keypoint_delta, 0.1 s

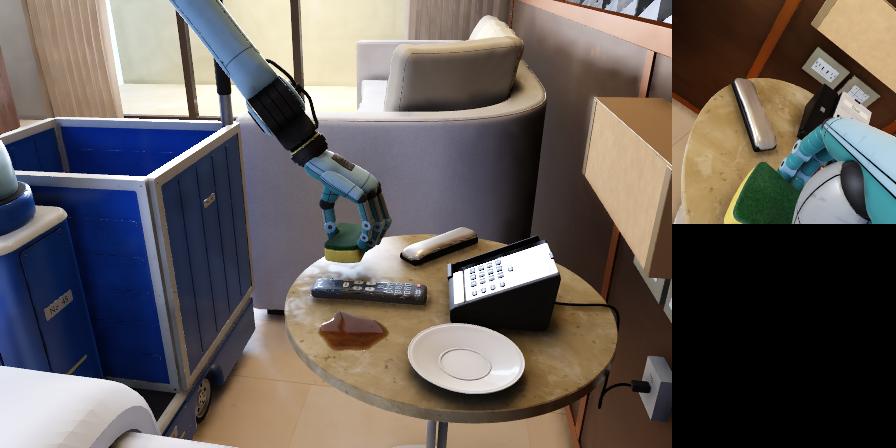R 23 412 895, 0 100 0, 98 0 -21, 41, tips 19 22 148, 25 81 150, 4 81 149, -15 77 145, -33 77 130. Camera 1013, -1 40 92, 100 2 0

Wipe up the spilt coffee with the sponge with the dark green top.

R501483437514501495485501503t499506499i500496499m500498499r500497499l500500500
